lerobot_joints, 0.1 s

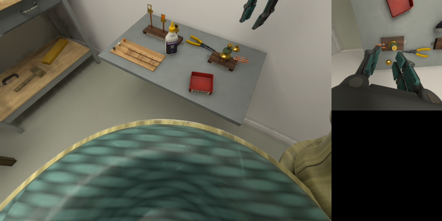R joints 161 -15 -17 110 23 -57 22, 656 -264 224, 0 0 -100, 73 68 0, 42. Torso joints 406. Base. Camera 113 5 504, 46 4 -89, 8 -100 0
{"j1.pos": 160.9, "j2.pos": -14.5, "j3.pos": -16.9, "j4.pos": 110.4, "j5.pos": 22.8, "j6.pos": -56.7, "j7.pos": 22.1, "grip.pos": 38, "t1.pos": 405.6, "forward.pos": 0.0, "left.pos": 0.0, "turn_left.pos": 0.0}

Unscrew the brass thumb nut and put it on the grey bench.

{"j1.pos": 158.5, "j2.pos": -13.1, "j3.pos": -13.1, "j4.pos": 111.1, "j5.pos": 22.1, "j6.pos": -52.2, "j7.pos": 34.6, "grip.pos": 38, "t1.pos": 405.4, "forward.pos": 0.0, "left.pos": 0.0, "turn_left.pos": 0.0}
